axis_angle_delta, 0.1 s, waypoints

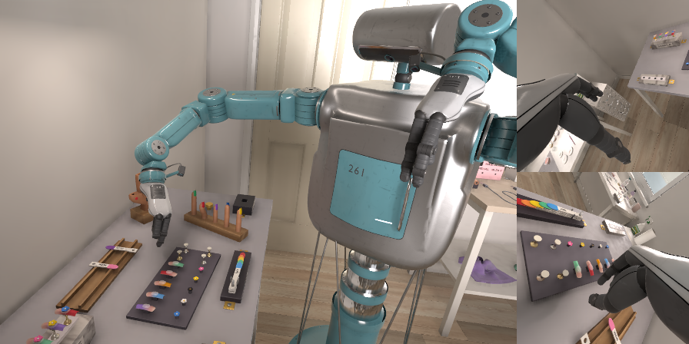R 499 -383 81, 12 -5 -99, 41 91 0, 11, tips 15 28 124, 16 65 125, 7 43 74. L 385 140 393, 0 0 -100, -100 0 0, 96, tips 15 12 123, 21 -106 124, 4 -106 125. Base. Camera 900 227 532, -74 -57 -35, -63 77 7

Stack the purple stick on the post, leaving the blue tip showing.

right position: 2.0 -4.4 0.0; rotation: 0.13 0.16 -0.98 13.1; gripper: 1.1; thumb: 0.0 0.0 0.0; index: 0.0 0.0 0.0; middle: 0.0 0.0 -0.1
left position: -0.1 0.0 0.1; rotation: -0.30 -0.78 -0.54 0.1
base: 0.0 0.0 0.0
